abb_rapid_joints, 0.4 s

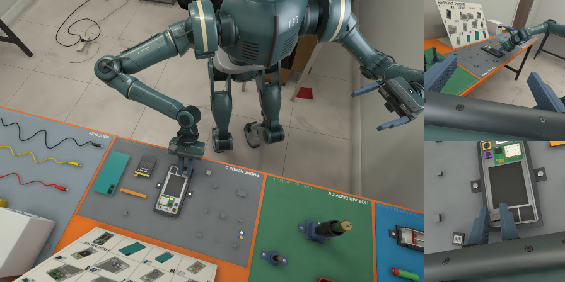R joints 54 77 -70 131 -143 76 82, 436 -350 39, 57 -23 -79, -38 -92 0, 17. L joints 26 47 1 108 -55 76 -49, 424 201 260, 13 -98 -12, -99 -13 -3, 110. Torso joints 293. Base. Camera 701 -282 797, -44 5 -90, 17 98 -2
T_ROB_R: MoveAbsJ [54.1,77.5,-69.6,131.0,-143.1,76.0,82.3], vmax, fine, tool0;
T_ROB_R: g_MoveTo 17.2;
T_ROB_L: MoveAbsJ [26.4,47.2,1.3,108.4,-54.6,76.3,-49.1], vmax, fine, tool0;
T_ROB_L: g_MoveTo 110.0;
Set_torso [292.9];
Set_base [0.0,0.0,0.0];

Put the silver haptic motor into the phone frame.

T_ROB_R: MoveAbsJ [53.8,76.4,-69.6,130.9,-143.8,78.7,84.9], vmax, fine, tool0;
T_ROB_R: g_MoveTo 13.5;
Set_base [-0.2,-0.2,0.0];
